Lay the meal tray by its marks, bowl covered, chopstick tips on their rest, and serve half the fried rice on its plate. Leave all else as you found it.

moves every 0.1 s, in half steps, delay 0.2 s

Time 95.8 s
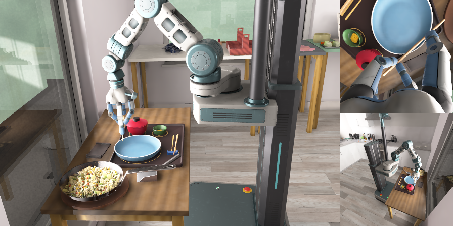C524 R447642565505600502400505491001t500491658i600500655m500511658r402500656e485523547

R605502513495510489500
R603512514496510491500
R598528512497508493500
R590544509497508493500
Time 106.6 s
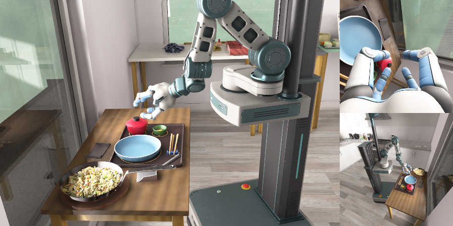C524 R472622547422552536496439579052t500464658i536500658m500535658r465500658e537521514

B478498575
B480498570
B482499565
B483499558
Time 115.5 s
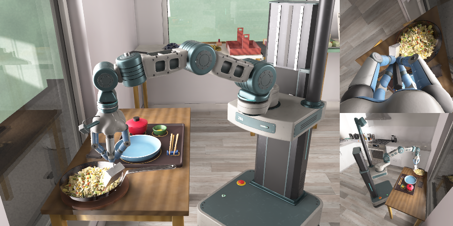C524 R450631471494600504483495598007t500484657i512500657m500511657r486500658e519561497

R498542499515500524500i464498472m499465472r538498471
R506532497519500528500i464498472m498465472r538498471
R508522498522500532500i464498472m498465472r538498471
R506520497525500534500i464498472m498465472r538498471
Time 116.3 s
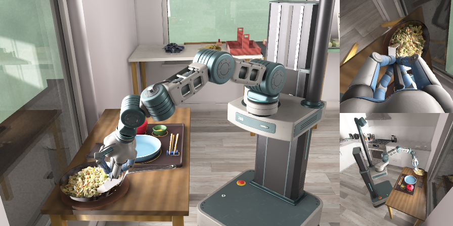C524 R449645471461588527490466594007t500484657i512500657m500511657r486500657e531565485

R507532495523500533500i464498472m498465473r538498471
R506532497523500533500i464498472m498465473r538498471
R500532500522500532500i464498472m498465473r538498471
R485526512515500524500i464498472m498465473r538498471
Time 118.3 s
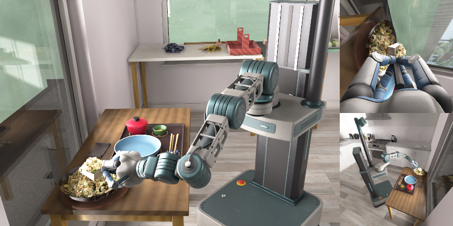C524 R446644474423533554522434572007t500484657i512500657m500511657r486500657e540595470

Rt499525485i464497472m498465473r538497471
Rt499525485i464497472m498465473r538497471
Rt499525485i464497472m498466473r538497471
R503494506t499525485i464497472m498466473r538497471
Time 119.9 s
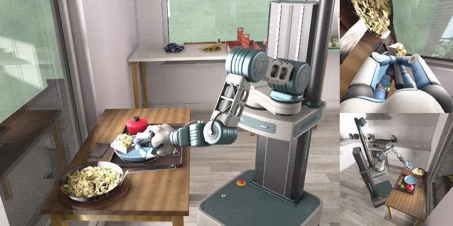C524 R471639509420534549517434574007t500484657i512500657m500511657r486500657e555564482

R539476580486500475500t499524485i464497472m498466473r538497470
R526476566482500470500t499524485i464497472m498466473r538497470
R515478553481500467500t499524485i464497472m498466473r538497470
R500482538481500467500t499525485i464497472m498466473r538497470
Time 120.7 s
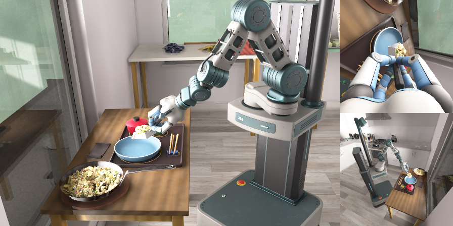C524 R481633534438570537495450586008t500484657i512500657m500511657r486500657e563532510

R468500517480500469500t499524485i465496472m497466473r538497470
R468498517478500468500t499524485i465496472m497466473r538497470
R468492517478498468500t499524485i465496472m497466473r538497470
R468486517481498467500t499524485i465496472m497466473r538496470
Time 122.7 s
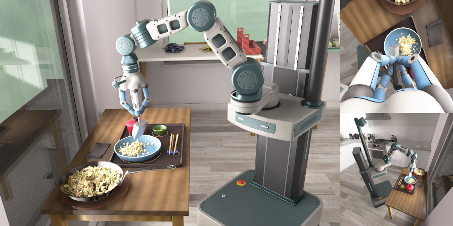C524 R463623544505600497476505597007t500484657i512500657m500511657r486500657e527534536

R483492480501466503500t499524485i465496473m497467474r538496470
R482492479501462503500t499524485i465496473m497467474r538496470
R483492477501462503500t499524485i465496473m497467474r538496470
R483494477501462503500t499524485i465496473m497467474r538496470e491510486
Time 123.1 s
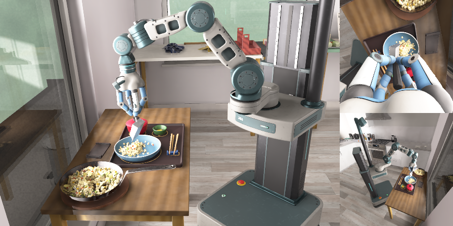C524 R461621540505600498456504590007t500484657i512500657m500511657r486500657e526535534

R483496480499462502500t499524485i465496473m497467474r538496470e489512490
R482498479499460502500t499524485i465496473m497467474r538496470
R481496481499460502500t499524485i465496473m497467474r538496470
R482498479499462502500t499524485i465496473m497467474r538496470
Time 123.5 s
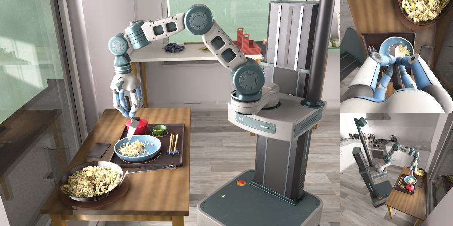C524 R457621536504600499433503574007t500484657i512500657m500511657r486500657e524536532

R481500481498462504500t499524485i465496473m497467474r539496470
R481500481498462504500t499524485i465496473m497467474r539496470
R481498481499462502500t499524485i465496473m497467474r539496470
R481500481499462502500t499524485i465495473m497467474r539496470
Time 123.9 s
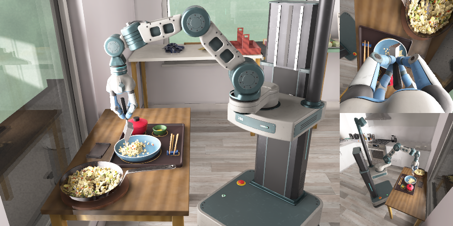C524 R453620532502600499415502552007t500484657i512500657m500511657r486500657e522538531

R480500483499462502500t499524485i465495473m497467474r539496470
R479498480498462504500t499524485i465495473m497467474r539496470
R479500480498462504500t499524485i465495473m497467474r539496470
R478500482498462504500t499524485i465495473m497467475r539496470
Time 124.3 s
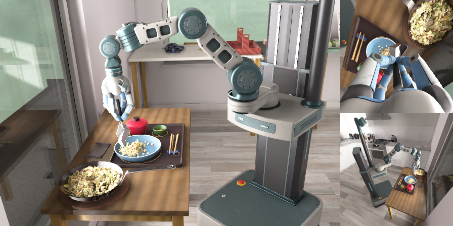C524 R449620527501600499404502527007t500484657i512500657m500511657r486500657e519539530

R479500480499462502500t499524485i465495473m497467475r539495470
R478500482499462502500t499524485i465495473m497467475r539495470
R478502482499462502500t499524485i465495473m497467475r539495470
R476504481498462504500t499524485i465495473m497467475r539495470
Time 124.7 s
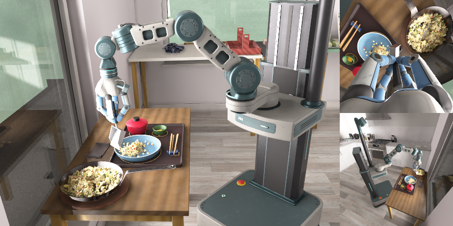C524 R444621523500600498400500499007t500484657i512500657m500511657r486500657e515541529

R476508481498462504500t499524486i465495474m497467475r539495470
R476510481499460502500t499524486i465495474m497468475r539495470
R475512482497462501500t499524485i465495473m497468475r539495470
R475516480497464501500t499524485i465495473m497468475r539495470
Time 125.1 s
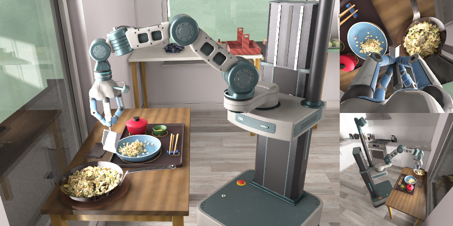C524 R439622519499600497404498471008t500484657i512500657m500511657r486500657e511544529

R476522481497468501500t499524485i465495473m497468475r539495470
R484536478497480501500t499524485i465495473m497468475r539495470
R492548480496494503500t499524485i466495473m497468475r539495470
R496554482494500503500t499524485i466495473m497468475r539495470
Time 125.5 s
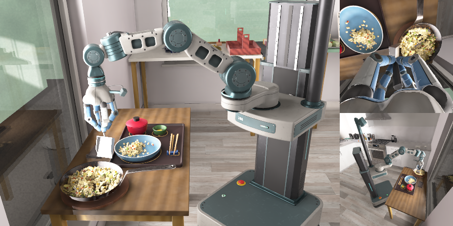C524 R434626515500600496414498449008t500484657i512500657m500511657r486500657e505549529

R497552485488500505500t499524486i466495474m497468476r539495470
R498548492478500507500t499524486i466495474m497468476r539495470
R501540498469500506500t499524486i466495474m497468476r539495470
R502530505462500507500t499524486i466495474m497468476r539495470e494508554
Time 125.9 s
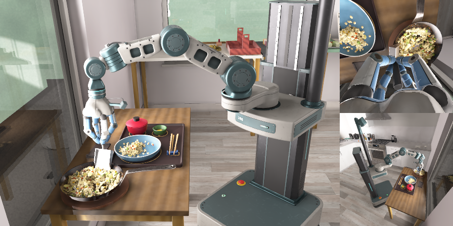C524 R433637511497599490415492448008t500484657i512500657m500511657r486500657e503553529

R502522508460500508500t499524486i466495474m497468476r539495470
R504520509460500508500t499524486i466495474m496468476r539495470
R503522511461500509500t499524486i466495474m496468476r539495470
R502526513461500509500t499524486i466495474m496468476r539495470
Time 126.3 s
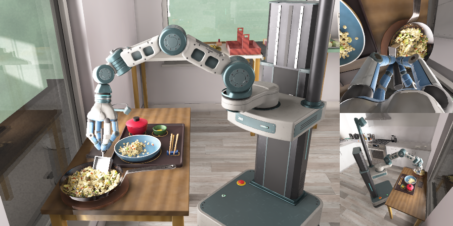C524 R433643511492593465416475452008t500484657i512500657m500511657r486500657e502554538

R502526510459500510500t499524485i466495474m496468476r539495470
R501530507460500508500t499524485i466495474m496468476r539495470
R500532504461500509500t499524485i466495474m496468476r539495470
R500534496461500509500t499524486i466495474m496468476r539495470
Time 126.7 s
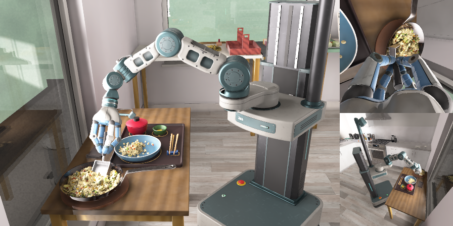C524 R434648513486579441418457461008t500484657i512500657m500511657r486500657e499558551

R498534487464500508500t499524486i466494474m496468476r539495470
R494524469477500506500t499524485i466494474m496468476r539495470
R490510454487500502500t499524485i466494474m496468476r539495470
R491500452490500502500t499524485i466494474m496468476r539495470
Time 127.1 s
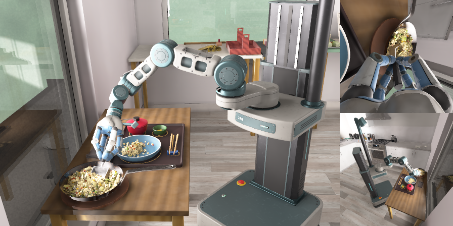C524 R433655511483561423421445474008t500484657i512500657m500511657r486500657e494571562

R492500464485500503500t499524485i466494474m496468476r539495470
R495494484474500507500t499524486i466494474m496468476r539495470
R500488500466500509500t499524486i466494474m496468476r539495470
R503474515468502508500t499524486i466494474m496468476r539495470
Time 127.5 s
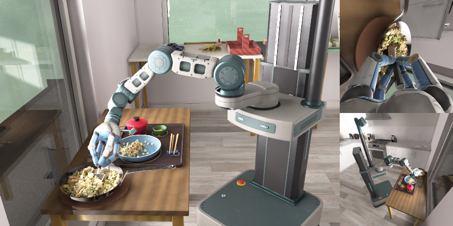C524 R431655502482553417422441479008t500484657i512500657m500511657r486500657e491577560

R505464521477500506500t499524486i466494474m496468476r539495470
R506458523487500502500t499524486i466494474m496468476r539495470
R506462523493500501500t499524486i466494474m496468476r539494470
R504476514t499524486i466494474m496469476r539494470
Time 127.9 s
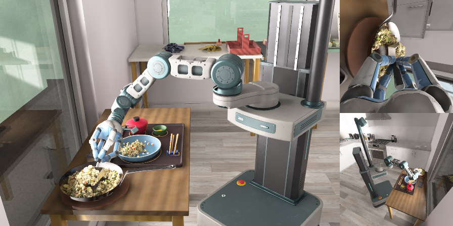C524 R432649504480536409425434491008t500484657i512500657m500511657r486500657e490584567

R503492504t499524486i466494474m496469476r539494470
Rt499524486i466494474m496469476r539494470
Rt499524486i466494474m496469476r539494470
Rt499524486i466494474m496469476r539494470
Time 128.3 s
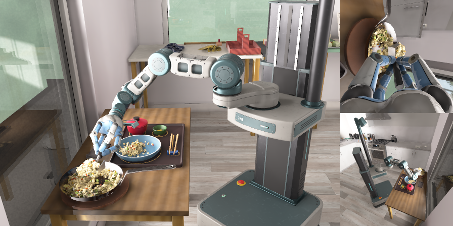C524 R432645507479535409425434492008t500484657i512500657m500511657r486500657e491581570

Rt499524486i466494474m496469476r539494470
Rt499524485i466494474m496469476r539494469
R507498508500502500500t499524485i466494474m496469476r539494469
R517496518500504500500t499524486i466494475m496469477r539494470
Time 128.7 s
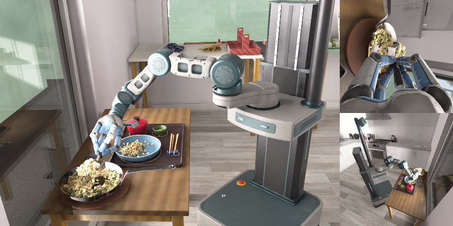C524 R432645507479535409425434492008t500484657i512500657m500511657r486500657e491582570

R531496535500508500500t499524486i466494475m496469477r539494470
R544496550500512500500t499524486i466494475m496469477r539494470
R557494564500516500500t499524486i466494474m496469477r539494470e552464530
R568494572500518500500t499524486i466494474m496469477r539494470
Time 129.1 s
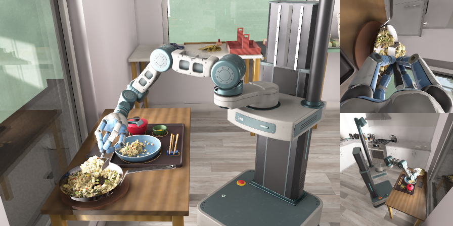C524 R437645512475535410425434495008t500484657i512500657m500511657r486500657e493578571

R576496579500520500500t499524486i466494474m496469477r539494470
R577498581498520499500t499524486i466494474m496469477r539494470
R577498581498520499500t499524486i466494474m496469477r539494470
R577500581500520500500t499524486i466494474m496469477r539494470
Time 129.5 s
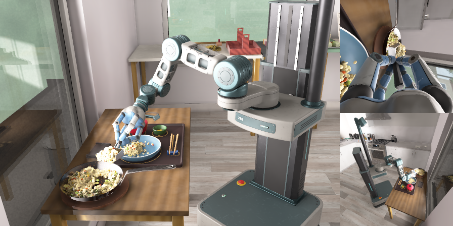C524 R450644528462535414425434506008t500484657i512500657m500511657r486500657e506570579

R577500581500522500500t499524486i466494474m496469477r539494470
R578498580500522500500t499524486i466494474m496469477r539494470
R576496579502520496500t499524486i466494474m496469477r539494470
R571490576507520490500t499524486i466494474m496469477r539494470
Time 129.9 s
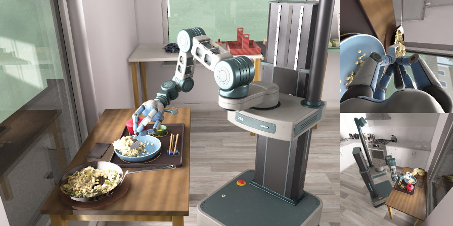C524 R466644545449535422427434518008t500484657i512500657m500511657r486500657e521564590

R563484569515518485500t499524486i466494474m496469477r539494470
R552478555521516482500t499524486i466493474m496469477r539494470
R538474540526514477500t499524486i466493474m496469477r539494470
R524474527525510475500t499524486i466493474m496469477r539494470
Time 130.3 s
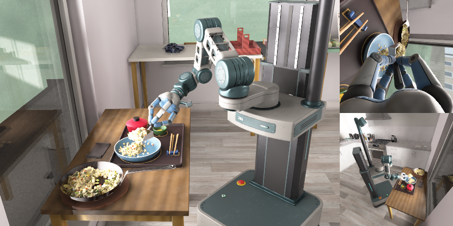C524 R480642560441545433426437524008t500484657i512500657m500511657r486500657e538555593

R509476514526506473500t499524486i466493474m496469477r539494470
R494478499526504473500t499524486i466493474m496469477r539494470
R484480487527500474500t499524486i466493474m496469477r539494470
R479482480527500474500t499524486i466493474m496469477r539494470
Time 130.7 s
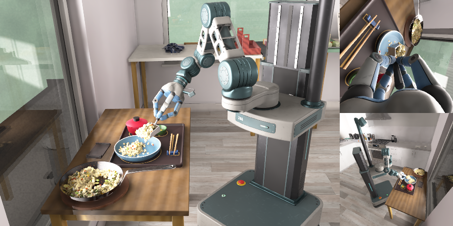C524 R484637565447566447417448519008t500484657i512500657m500511657r486500657e544539579

R477482479526500473500t499524486i466493474m496469477r539494470
R476484476526500473500t499524486i466493474m496469477r539494470
R474484477526500473500t499524485i466493474m496470477r539494469
R474484477527500474500t499524486i466493475m496470478r539494470
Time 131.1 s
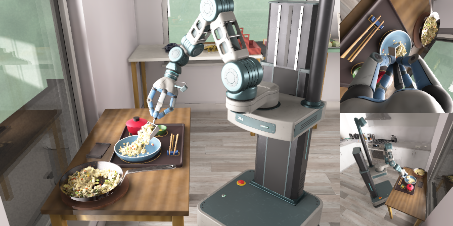C524 R481634561462584461408463510008t500484657i512500657m500511657r486500657e543530560

R475482475527500474500t499524486i466493475m496470478r539494470
R475480475527500474500t499524486i466493475m496470478r539494470
R475476475526500473500t499524486i466493475m496470478r539493470
R475474475526500473500t499524486i466493475m496470478r539493470
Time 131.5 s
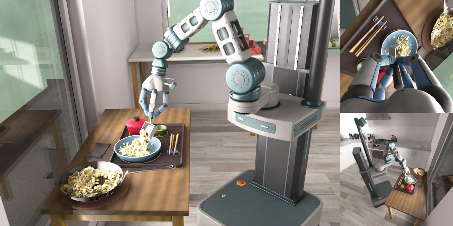C524 R476631557479596479402480504008t500484657i512500657m500511657r486500657e542528547

R475470478525500475500t499524486i466493475m496470478r539493470
R479468480523500478500t499524486i466493475m496470478r539493470
R483472484518500483500t499524486i466493475m496470478r539493470
R489480487514500487500t499524486i466493475m496470478r539493470
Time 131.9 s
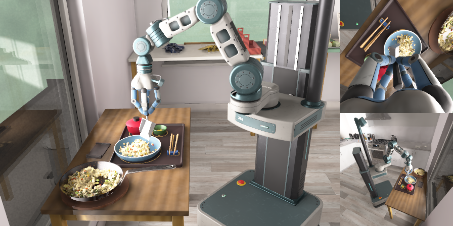C524 R471626552498600496400498503008t500484657i512500657m500511657r486500657e536529539

R492488494508500493500t499524486i466493475m496470478r539493470
R497496496t499524486i466493475m496470478r539493470
Rt499524486i466493475m496470478r539493470
R500500500t499524486i466493475m496470478r539493470
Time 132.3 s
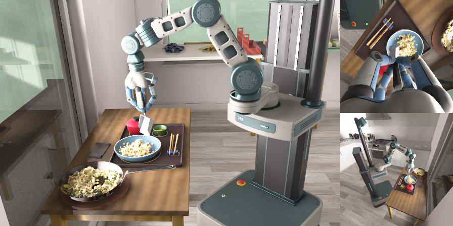C524 R469622550506600505400505503008t500484657i512500657m500511657r486500657e531531535

Rt499524486i466493475m496470478r539493470
R496498498501498498500t499524486i466493475m495470478r539493470
R487498486500494500500t499524486i466493475m495470478r539493470
R469496472499488502500t499524486i466493475m495470478r539493470
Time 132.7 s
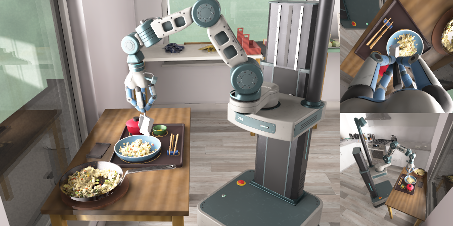C524 R469622550506600505400506503008t500484657i512500657m500511657r486500657e531531535

R449494455496480503500t499524486i466493475m495470478r539493470e471522487
R433494439496472503500t499524486i466493475m495470478r539493470
R424496430495468504500t499524486i466493475m495470478r539493470
R419498430494468503500t499524485i467493474m495470478r539493469
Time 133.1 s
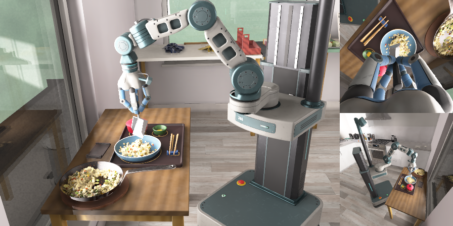C524 R461621544505600504400505492008t500484657i512500657m500511657r486500657e528533533

R418500432494468503500t499524485i467492474m495470478r539493469
R417502431494468503500t499524486i467492475m495470479r539493470
R418506429493468505500t499524486i467492475m495471478r539493470
R418512432493470505500t499524486i467492475m495471478r539493470
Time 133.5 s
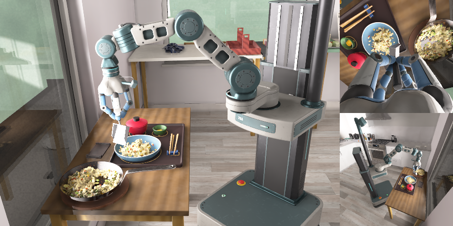C524 R444621529502600502405503469008t500484657i512500657m500511657r486500657e516541530

R428524439494474503500t499524486i467492475m495471479r539493470
R440534450495478502500t499524486i467492475m495471479r539493470
R464544465495486502500t499524486i467492475m495471479r539493470
R484552475494496503500t499524486i467492475m495471479r539493470
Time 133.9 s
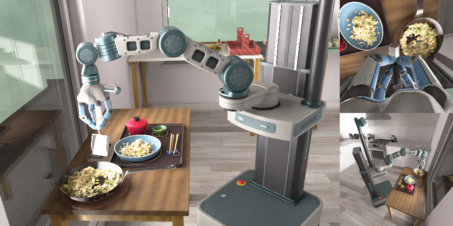C524 R429624515501600498413500450008t500484657i512500657m500511657r486500657e501554529

R493554478491500504500t499524486i467492475m495471479r539493470
R495552479486500504500t499524486i467492475m495471479r539493470
R496546491479500505500t499524486i467492475m495471479r539493470
R498538499471500507500t499524486i467492475m495471479r539493470
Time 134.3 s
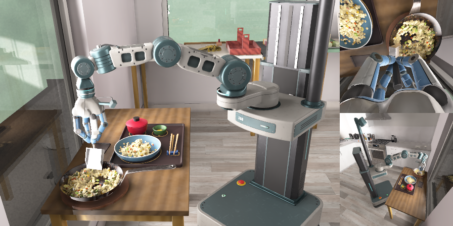C524 R425635509499600494416496447008t500484657i512500657m500511657r486500657e495562530

R502528508464500508500t499524486i467492475m495471479r539493470
R504520514460500508500t499524486i467492475m495471479r539493470
R504520518460500508500t499524486i467492475m495471479r539493470
R503522515460500508500t499524486i467492475m495471479r539493470
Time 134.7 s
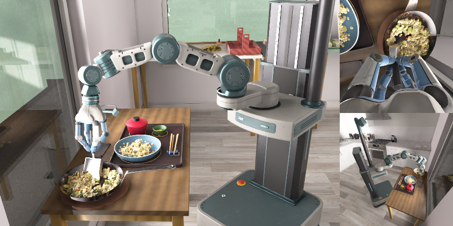C524 R425642508494596473416481449008t500484657i512500657m500511657r486500657e495561537

R503526511460500508500t499524486i467492475m495471479r539493470
R502528510460502508500t499524485i467492475m495471479r539492469e491536556
R501530507460500508500t499524485i467492475m495471479r539492469
R502532505461500509500t499524485i467492475m495471479r539492469
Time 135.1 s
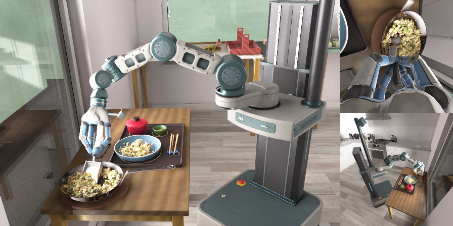C524 R425647510489585448418463457008t500484657i512500657m500511657r486500657e494562549

R498534499461500509500t499524485i467492475m495471479r539492469
R497534489464500508500t499524485i467492475m495471479r539492469
R497522480471500507500t499524485i467492475m495471479r539492469
R496506478477500506500t499524485i467492475m495471479r539492469
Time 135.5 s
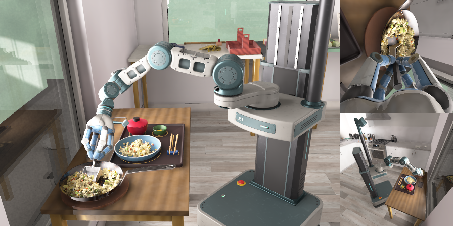C524 R425653510484566427421447470008t500484657i512500657m500511657r486500657e490573560

R499496486472500506500t499524485i467492475m495471479r539492469
R500492500467500507500t499524486i467492475m495471479r539492469
R502480513467502507500t499524486i467492475m495471479r539492469
R503466515474500507500t499524486i467492475m495471479r539492469
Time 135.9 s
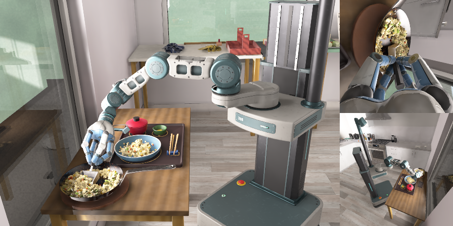C524 R424654506482550415423439481008t500484657i512500657m500511657r486500657e487584565

R505458516485500503500t499524486i467492475m495471479r539492469
R505460516t499524486i467492475m495471479r539492469
R505474507t499524486i467492475m495471479r539492469
R501490503t499524486i467491476m495472480r539492470
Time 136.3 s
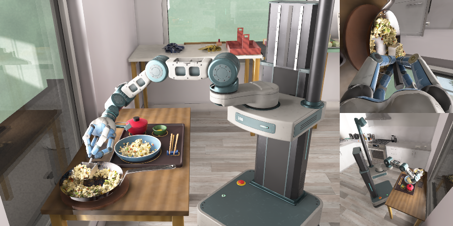C524 R425647509480536409425434491008t500484657i512500657m500511657r486500657e487589572

Rt499524486i467491476m495472480r539492470
R500500500499500502500t499524486i467491476m495472480r539492470
R500500500t499524486i467491475m495472479r539492469
Rt499524486i467491475m495472479r539492469
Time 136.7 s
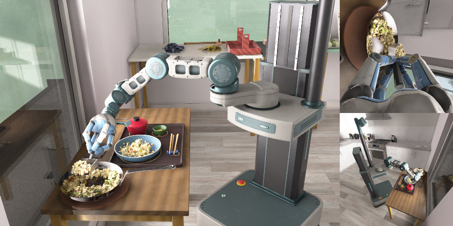C524 R425645510480536409425434490008t500484657i512500657m500511657r486500657e487586572

Rt499524486i467491476m495472480r539492470
Rt499524486i467491476m495472480r539492470
Rt499524486i467491476m495472480r539492470
Rt499524486i467491475m495472480r539492469
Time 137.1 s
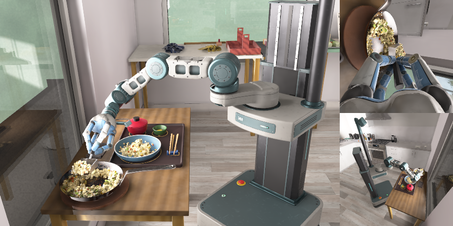C524 R425645510480536409425434490008t500484657i512500657m500511657r486500657e487586572

R503498504t499524486i467491475m495472480r539492469
R512498515498502499500t499524486i467491475m495472480r539492469
R524498531498506499500t499524486i467491475m495472480r539492469
R540496548499512502500t499524486i467491475m495472480r539492469
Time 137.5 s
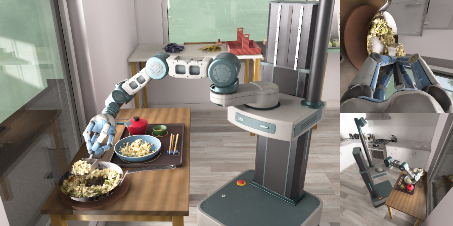C524 R425645510480536409425434491008t500484657i512500657m500511657r486500657e488586572

R554496560499514502500t499524486i467491475m495472480r539492469
R567496574498516499500t499524486i467491475m495472480r539492469e556456534
R571496583498518499500t499524486i467491475m495472480r539492469
R576496588498518499500t499524486i467491475m495472480r539492469
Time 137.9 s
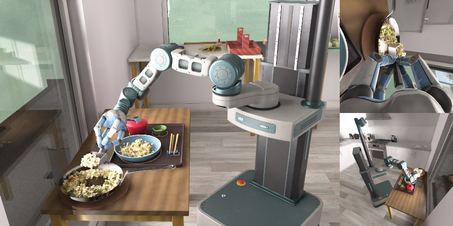C524 R434644521471535411425434498008t500484657i512500657m500511657r486500657e493578577

R576498588500518500500t499524486i467491475m495472480r539492469
R576500588500520500500t499524486i467491475m495472480r539492469
R577500586500520500500t499524486i467491475m495472480r539492469
R576500588498520499500t499524486i467491475m495472480r539492469
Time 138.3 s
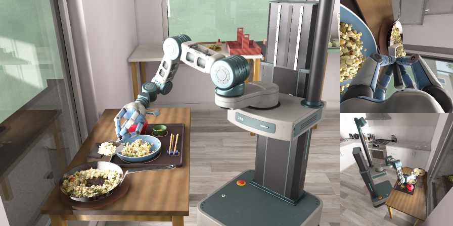C524 R449644539459535416426434509008t500484657i512500657m500511657r486500657e507571586

R576498588499518497500t499524486i467491475m495472480r539492469
R575496585503518495500t499524486i467491475m495472480r539492469
R571490583508520493500t499524486i467491475m495472480r539492469
R564484575515518488500t499524486i467491475m495472480r539492469
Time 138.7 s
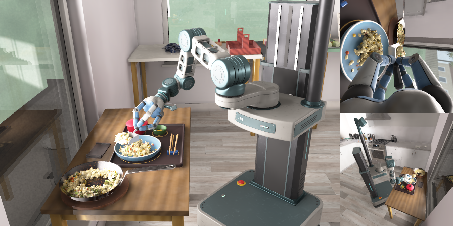C524 R465644557447535423427434520008t500484657i512500657m500511657r486500657e523566597

R556478566521516482500t498524486i467491475m495472480r539492469
R543474552524514476500t498524486i467491475m495472480r539492469
R528474537526512473500t498524486i467491475m495472480r539492469
R511474517528506472500t498524486i467491475m494472480r539491469
